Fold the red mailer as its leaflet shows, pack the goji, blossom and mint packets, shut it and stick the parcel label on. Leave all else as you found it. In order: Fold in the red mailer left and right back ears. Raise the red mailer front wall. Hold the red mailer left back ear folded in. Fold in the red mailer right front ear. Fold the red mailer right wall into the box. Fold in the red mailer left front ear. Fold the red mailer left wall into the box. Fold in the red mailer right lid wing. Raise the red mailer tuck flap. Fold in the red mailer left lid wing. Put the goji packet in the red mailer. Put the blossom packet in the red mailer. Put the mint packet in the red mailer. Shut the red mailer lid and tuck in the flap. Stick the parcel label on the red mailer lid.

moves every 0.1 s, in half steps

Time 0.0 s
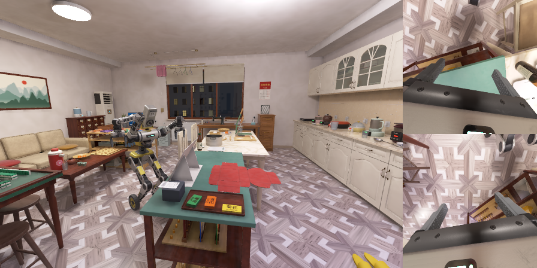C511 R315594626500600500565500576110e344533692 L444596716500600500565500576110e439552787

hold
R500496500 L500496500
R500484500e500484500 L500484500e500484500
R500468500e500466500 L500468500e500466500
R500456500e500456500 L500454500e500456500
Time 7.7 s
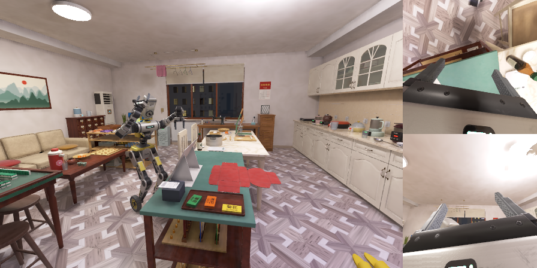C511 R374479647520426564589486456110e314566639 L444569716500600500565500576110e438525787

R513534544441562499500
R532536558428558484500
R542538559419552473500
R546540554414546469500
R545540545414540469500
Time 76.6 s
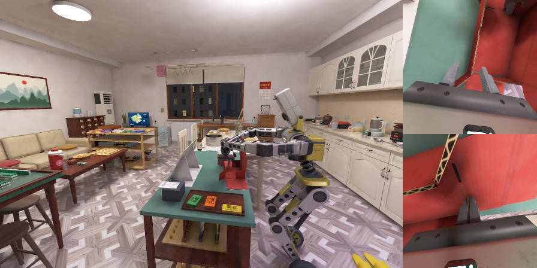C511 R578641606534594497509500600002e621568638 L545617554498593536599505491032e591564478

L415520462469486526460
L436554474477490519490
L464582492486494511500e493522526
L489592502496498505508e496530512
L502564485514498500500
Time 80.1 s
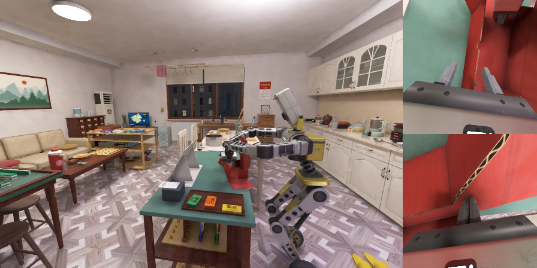C511 R579641607535594499506499600003e621568638 L555620563502589546600500496050e591567477

L499486446484448486484
L502504432483436485500
L503506430483434485492
L503504430482434483500e517470471
L502504432482434483493e516472476
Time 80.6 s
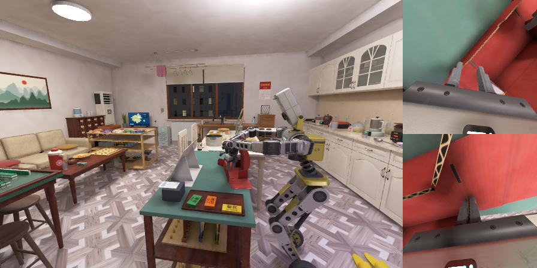C511 R579641607535594499506499600003e621568638 L557620544492595529584490554027e596559467

L504504431480434484500
L505506429480434484492
L506504430483434485500
L508504429483432485491
L511508427480434484500
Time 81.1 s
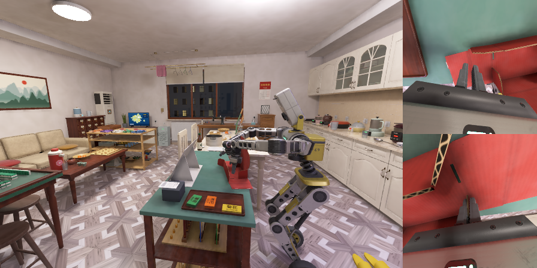C511 R579641607535594499506499600003e621568638 L559620525494599509535494594010e600556460

L514516420480438484496
L520538415488456489500
L528564416494478494495
L528588435e531528459
L521594461e517528478
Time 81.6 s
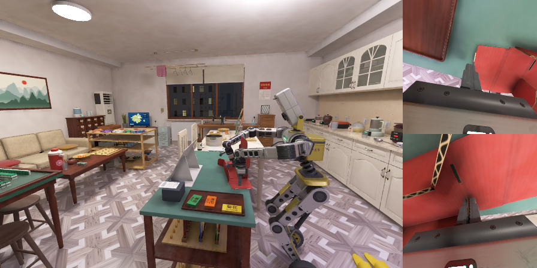C511 R579641607535594499506499600003e621568638 L566635505500600500508500600000e607560450

L510562482e506520491
L501524494e500504500
Le500498500
hold
hold
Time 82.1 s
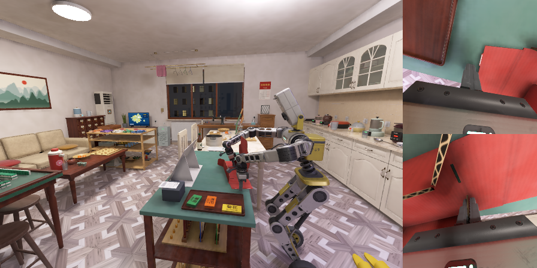C511 R579641607535594499506499600003e621568638 L567641503500600500508500600000e608562449

R501530494498504501490 L496452505500504500517
L494408513500516500525
R502530496 L485412533499544503500
L476446553499570506504
L471468563500582507500
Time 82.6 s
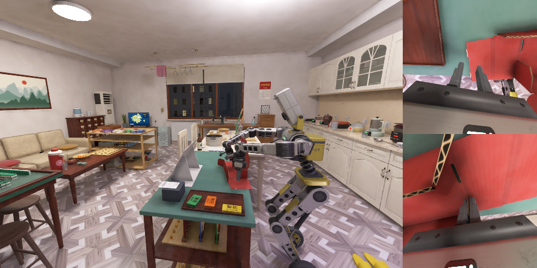C511 R578641607535594498506500600002e621568638 L564623512496600501545501589029e607557452

L474478564501586509504e471484540
L474482564501586509500e472486541
L472482565501586509504e473490540
L474482564501586509500e475496539
L476486563501584509503e476496541
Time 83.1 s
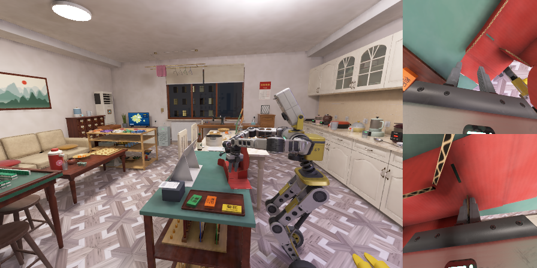C511 R578641607535594498506500600002e621568638 L557617529490599507595507530040e599554463

L475506558500576507500
L475530551500564507494
L481554533500538504500
L489566516501512502492
L492558505
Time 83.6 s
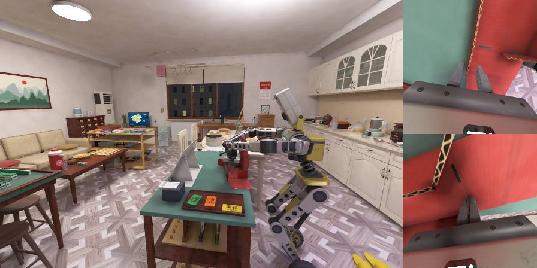C511 R578641607535594498506500600002e621568638 L553627538490599510599511492030e594559471

L493540504500500500470
L497520502
hold
L500510500
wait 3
L494510501
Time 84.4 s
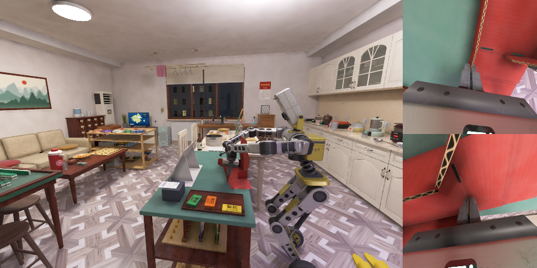C511 R578641607535594498506500600002e621568638 L552631538489599510599512492002e593561472

R501530494498508501500 L488510503501502497500
R500532493498510501500 L477510505502504499500
R502532492498510501500 L468510506500506500500
R501532490500510500500 L465510508501506502500
R502534492500510500500 L465510508501504502500
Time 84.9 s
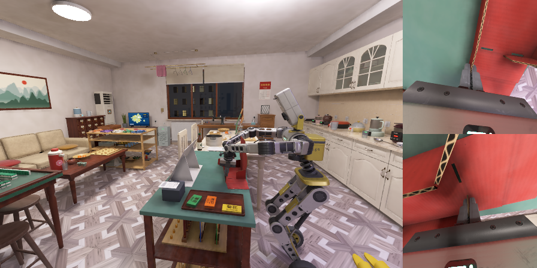C511 R578641606534594497511500599002e621568638 L547631539491599511599510487002e592562475

R502534492500508500500 L468510506501502502500
L476510503501498502500
R502538496500502500500 L489512502502480499500
R503542498 L500512500502458496500
R503546498 L509512504504438495500e501494497
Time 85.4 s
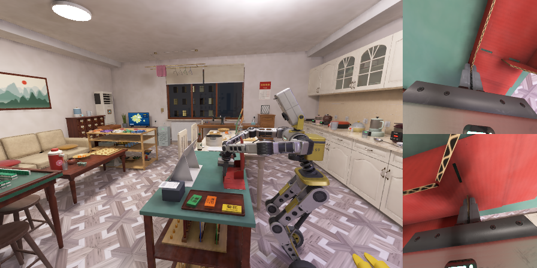C511 R578641605534594495514500599002e621568638 L545631540492599512599509494002e591563478

R503550498 L515512505505422492500e502488496
L516510511504414491500
L515510517502412492500
L513510520500412493500
L510510524501414494500
